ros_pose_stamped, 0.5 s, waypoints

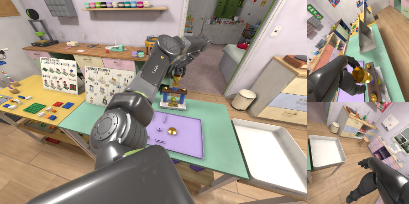R 458 -210 381, 0 0 -100, 100 0 0, 96, tips 15 -12 123, 21 106 124, 4 106 125, -13 107 122, -28 104 102. L 433 590 263, 0 0 -100, 96 -28 0, 58, tips 15 -10 125, 24 -83 126, 6 -83 126, -10 -40 66, -22 -39 59. Base. Head 66 42. Camera 35 76 614, 29 67 -68, 91 -41 -2
right_pose: {position: {x: 0.4577, y: -0.2099, z: 0.3807}, orientation: {x: -0.707, y: -0.707, z: 0.000, w: 0.000}}
right_gripper: {position: 0.0960}
right_thumb: {thumb_x: 0.0150, thumb_y: -0.0120, thumb_z: 0.1231}
right_index: {index_x: 0.0211, index_y: 0.1056, index_z: 0.1242}
right_middle: {middle_x: 0.0040, middle_y: 0.1063, middle_z: 0.1253}
right_ring: {ring_x: -0.0125, ring_y: 0.1067, ring_z: 0.1216}
right_little: {little_x: -0.0281, little_y: 0.1044, little_z: 0.1022}
left_pose: {position: {x: 0.4329, y: 0.5899, z: 0.2629}, orientation: {x: -0.799, y: -0.602, z: 0.000, w: 0.001}}
left_gripper: {position: 0.0584}
left_thumb: {thumb_x: 0.0149, thumb_y: -0.0099, thumb_z: 0.1246}
left_index: {index_x: 0.0236, index_y: -0.0832, index_z: 0.1258}
left_middle: {middle_x: 0.0057, middle_y: -0.0834, middle_z: 0.1258}
left_ring: {ring_x: -0.0101, ring_y: -0.0403, ring_z: 0.0659}
left_little: {little_x: -0.0217, little_y: -0.0394, little_z: 0.0590}
base: {forward: 0.0000, left: 0.0000, turn_left: 0.000}
head: {pan: 1.147, tilt: 0.738}

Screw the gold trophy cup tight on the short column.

right_pose: {position: {x: 0.4574, y: -0.2092, z: 0.3805}, orientation: {x: -0.707, y: -0.707, z: 0.000, w: 0.000}}
right_thumb: {thumb_x: 0.0149, thumb_y: -0.0120, thumb_z: 0.1231}
left_pose: {position: {x: 0.4325, y: 0.5902, z: 0.2617}, orientation: {x: -0.815, y: -0.579, z: 0.000, w: 0.001}}
left_gripper: {position: 0.0435}
left_thumb: {thumb_x: 0.0149, thumb_y: -0.0196, thumb_z: 0.1246}
left_index: {index_x: 0.0236, index_y: -0.0772, index_z: 0.1258}
left_middle: {middle_x: 0.0063, middle_y: -0.0777, middle_z: 0.1258}
left_ring: {ring_x: -0.0101, ring_y: -0.0403, ring_z: 0.0657}
left_little: {little_x: -0.0214, little_y: -0.0394, little_z: 0.0588}
